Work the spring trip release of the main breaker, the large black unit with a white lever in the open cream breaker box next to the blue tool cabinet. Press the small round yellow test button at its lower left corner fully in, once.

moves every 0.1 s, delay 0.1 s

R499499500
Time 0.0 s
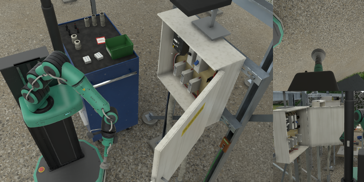C548 R466790391486588454550466421040e421677447

R502498502500499498500
R507495506501498496500
R513490514501495493500
R521485521501492490500
R525480528502490488500
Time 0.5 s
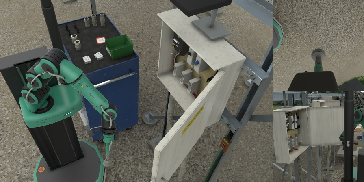C548 R471788395495589454552463423040e419675449

R528477532503489486500
R528476534503488485500
R527475535504488485500
R525475536504488484500
R525475536504489484500
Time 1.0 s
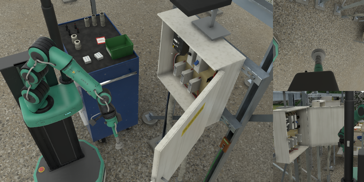C548 R486775412528588460556452432040e408667457

R524475536504488485500
R524475536504488485500
R524475536504488485500
R523475536504488485500
R523473537503488484500
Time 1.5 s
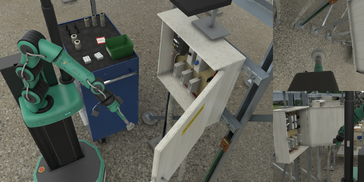C548 R499762432558578475554440441040e397663463

R522473537503488485500
R522472538504488485500
R521471538504488485500
R519470539503487485500
R518469540503487484500
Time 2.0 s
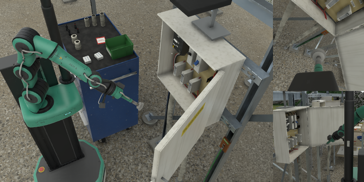C548 R511747452580559494548429449040e391662465

R517468540504487484500
R516466539504488485500
R514465540503488485500
R512465540503488485500
R511464540504488485500
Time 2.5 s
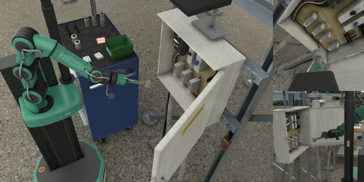C548 R520729473593535516538419455040e390662467

R511463540504487485500
R510464540504488485500
R511465539504488486500
R512470535503490488500
R515474530502492490500
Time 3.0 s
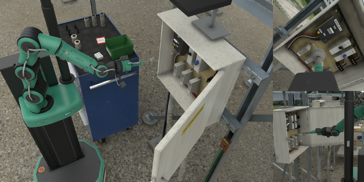C548 R527710495592509537526414456040e395663468

R515482521502495493500
R513490512501497496500
R507496505
R502498501
hold
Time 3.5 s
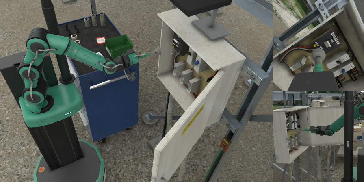C548 R533704504590500543521413456040e402665469

hold
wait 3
R498499498
hold
R498498498
hold
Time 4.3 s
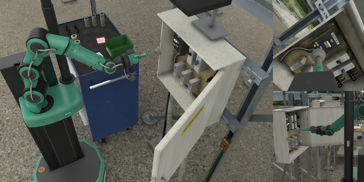C548 R533704503590500543521413456040e402665469

R499499499
R501500499
R506501501
R514501503
R523502506
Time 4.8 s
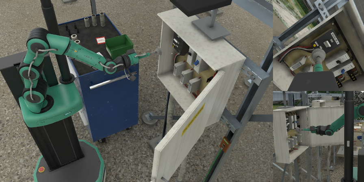C548 R535704504590500543521413456040e405666469

R529502509
R530502511
R527500511
R521499509
R515498508
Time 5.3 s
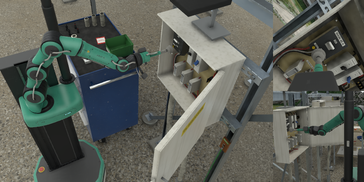C548 R549705509590500543521413456040e416670471

R512499506
R511499506
R511499505
R511499505
R510500506
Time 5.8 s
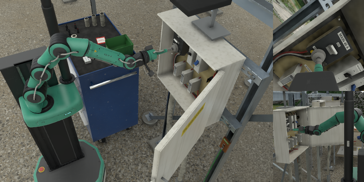C548 R557705512590500543521413456040e422674473

R509500507
R508500507
R507501508
R507500508
R509500508
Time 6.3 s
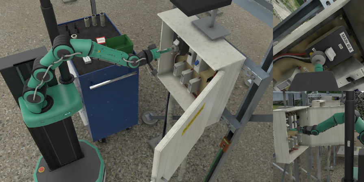C548 R561705514590500543521413456040e425677474

hold
hold
R501500502
R492499496
R482500491
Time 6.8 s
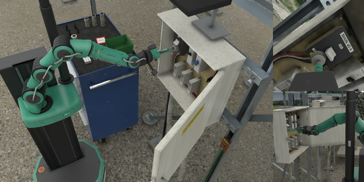C548 R560705514590500543521413456040e424676474

R471501486
R461500481
R454500477
R451501475
R453501476
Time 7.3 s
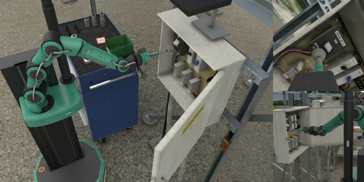C548 R545706507590500543521413456040e413669471

R461500482
R471500487
R484500492
hold
R499500499
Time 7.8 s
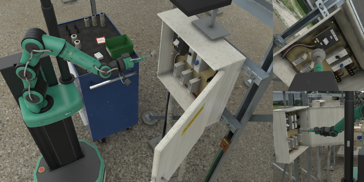C548 R527706498590500543521413456040e398664468

hold
hold
hold
hold
hold
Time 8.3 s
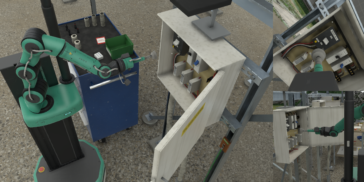C548 R528706498590500543521413456040e398664468

hold
hold
hold
hold
hold
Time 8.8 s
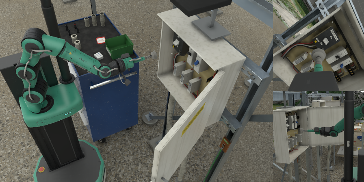C548 R528706498590500543521413456040e398664468

done
